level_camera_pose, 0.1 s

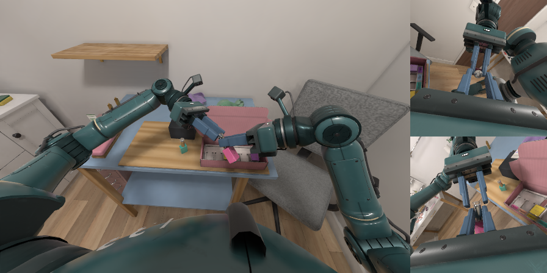R 53 266 252, -82 49 28, 52 44 74, 17. L 30 257 271, 74 25 -63, -50 -43 -75, 30. Base. Camera 512, 0 70 71, 100 0 0
R513566313418549528552544574017 L508564318574525437450457425030 B500500500

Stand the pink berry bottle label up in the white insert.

R513566313418549528551544574009 L505563321574528439452457423030
